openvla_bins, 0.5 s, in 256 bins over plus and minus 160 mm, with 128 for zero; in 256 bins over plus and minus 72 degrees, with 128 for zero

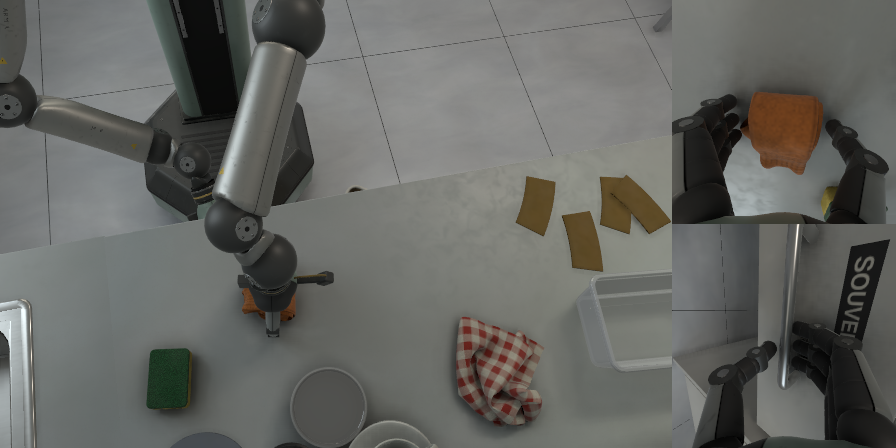R -220 78 1214, 34 90 29, 33 18 -93, 18, tips 0 -18 145, 23 18 147, 0 18 147, -23 15 146. L -108 130 978, -7 34 94, 1 94 -34, 102, tips 0 59 145, 23 -60 146, 0 -61 147, -23 -60 147. Base. Camera 1786, 7 -36 -93

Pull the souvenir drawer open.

128 128 128 128 128 128 0 128 133 128 128 122 128 128 122 128 128 121 128 128 128 128 128 128 128 154 128 122 128 128 137 128 128 136 129 128 137 129 128 128 128
